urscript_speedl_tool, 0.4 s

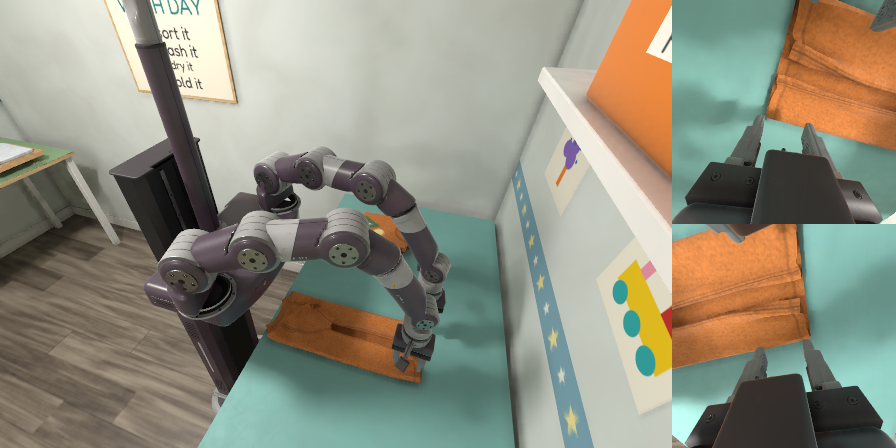R 191 807 417, -1 100 1, 94 1 -35, 52. L 253 810 550, -1 100 0, -98 -1 21, 55. Base. Camera 1662, 0 63 78, 100 0 0

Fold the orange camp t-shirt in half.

speedl(in_tool([-0.001, 0.031, 0.010, -0.01, 0.00, -0.07]), a=5) # right
rq_move(113) # right
speedl(in_tool([0.021, 0.004, 0.007, 0.00, -0.03, 0.22]), a=5) # left
rq_move(107) # left
set_base([0.000, 0.000, 0.000])
